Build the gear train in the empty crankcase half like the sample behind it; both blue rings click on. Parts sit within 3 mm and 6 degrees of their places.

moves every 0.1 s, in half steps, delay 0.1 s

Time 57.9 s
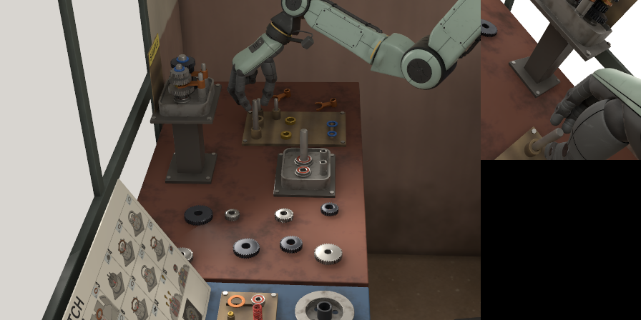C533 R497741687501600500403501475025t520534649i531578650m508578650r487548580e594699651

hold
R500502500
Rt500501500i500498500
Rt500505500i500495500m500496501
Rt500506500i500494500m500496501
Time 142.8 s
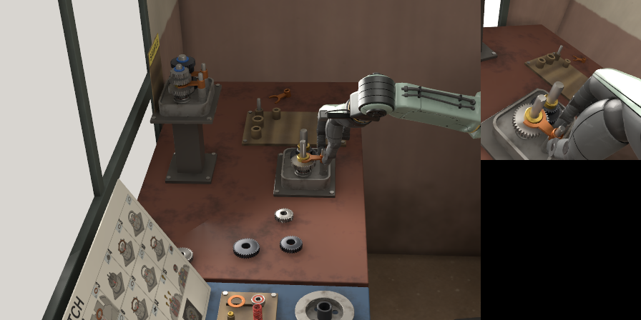C533 R536746636480598503480493598005t520540648i521574650m508554576r486552567e640714621

Ri499502500
Ri500502500m500500501r500500501
R500498500t500499500m500501504r500498505
R500482500t500499500m500499508r500497508
R500460500m500499505r500497508
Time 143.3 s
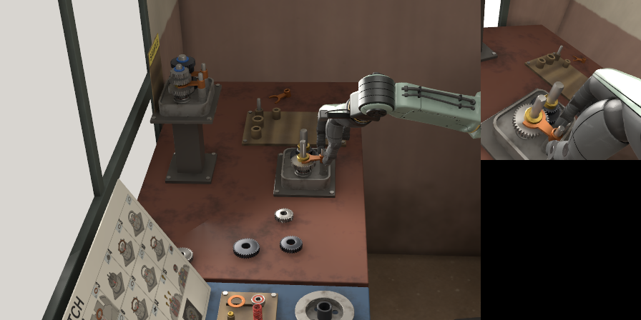C533 R536746636480598503480493598010t519537648i521577650m508554579r486550571e639714621

R497434506m500499507r500499506
R493420516t500498501i500501500m500499506r500500504
R478438543501498496500
R465468572503498494500
R457496589504500493500m500500501r500500501
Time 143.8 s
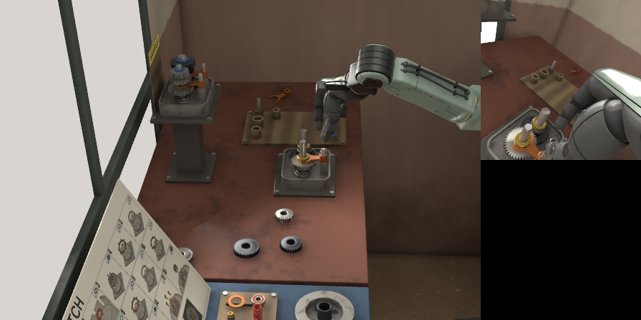C533 R534730640481598503479493598011t519535649i521578650m508552588r486548579e632714620

R456514593504500493500
R456522593504500496500
R457522592504500496500
R457524594506498494500
R456524593506498494500
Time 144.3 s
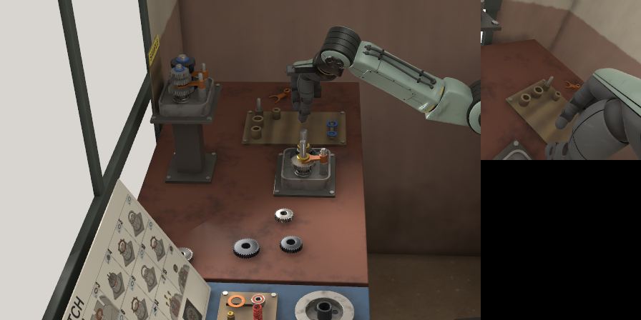C533 R522733665487599505478492597012t519535649i521578650m508552589r486548580e619712623

R456524593504500496500
R456524593504500496500
R456524593504500496500
R457522592507498496500
R458522587506498497500
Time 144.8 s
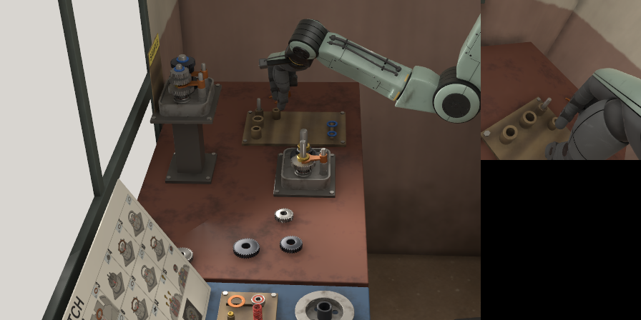C533 R511739691493599507477491597012t519535649i521578650m508552589r486548580e604708631

R462520580504500496500
R470516560
R480510539503500500500
R491506519
hold
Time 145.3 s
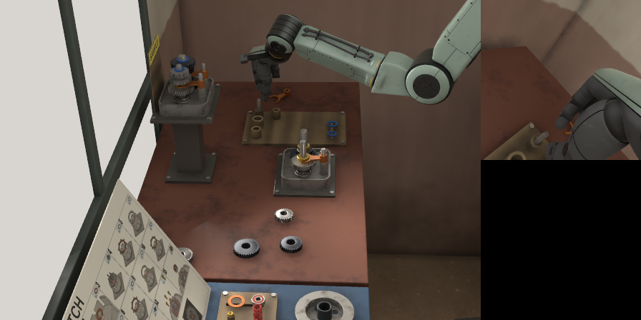C533 R502744710497599510476490596012t519535649i521578650m508552589r486548580e593702640

R500500500
hold
R497504500
R492518500501498499500
R486530500
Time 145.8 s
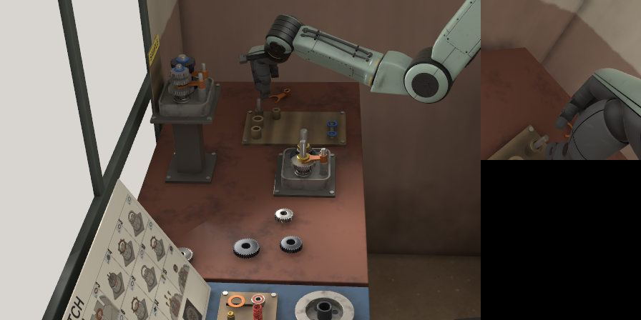C533 R501745711497599511475489596012t519535649i521578650m508552589r486548580e592701641

R492534500501500499500
R497530500
R500518500
hold
hold
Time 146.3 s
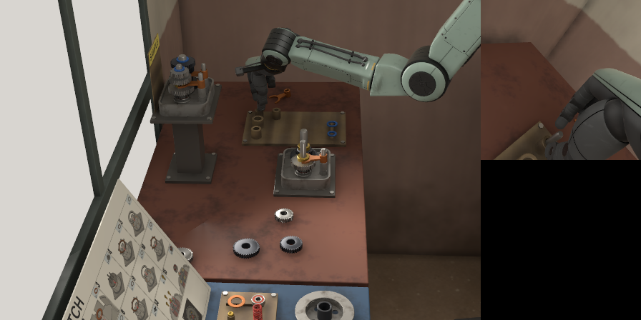C533 R499752711497599511475488596012t519535649i521578650m508552589r486548580e591701641

Rt500503500i500497500
Rt500507500i500494500
Ri500494500
Rt500506500i500494500
Rt500506500i501494500
